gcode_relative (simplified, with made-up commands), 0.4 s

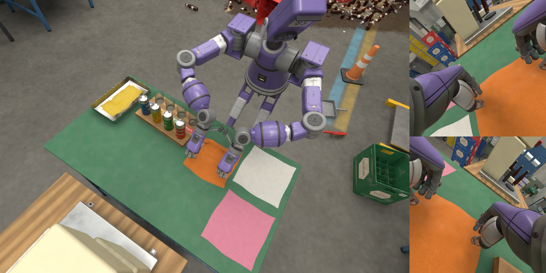R 612 -80 48, -2 0 -100, 100 -1 -2, 13, tips 14 33 124, 21 61 126, 4 61 125, -12 61 122. L 616 75 49, -1 0 -100, -100 1 1, 13, tips 15 -33 125, 21 -61 125, 4 -61 125, -13 -62 122. Base. Camera 1053 172 1035, -48 -23 -85, -53 85 6

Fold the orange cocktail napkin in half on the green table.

T1 G91 G1 X0.3 Y0.3 Z0.2 A-0.1 B-0.1 C0.0 S13.5
T2 G91 G1 X0.0 Y0.0 Z0.0 A0.0 B0.0 C0.0 S13.0
M100 (base) -65.1 0.8 0.0
